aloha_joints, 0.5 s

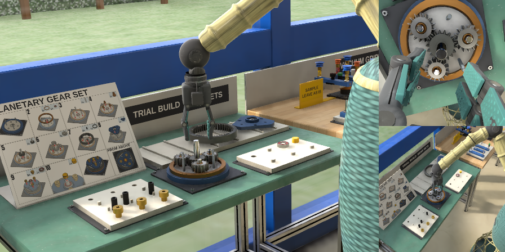R joints 143 22 29 107 -43 -55 -89, 712 -151 143, 1 0 -100, -76 -65 0, 55. Torso joints 560. Camera -224 1076 615, 59 -75 -28, -79 -61 -6
[2.496, 0.388, 0.508, 1.864, -0.753, -0.953, -1.550, 0.49, 0.560]

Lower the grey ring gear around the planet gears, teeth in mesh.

[2.453, 0.429, 0.407, 1.668, -0.703, -1.023, -1.480, 0.37, 0.560]
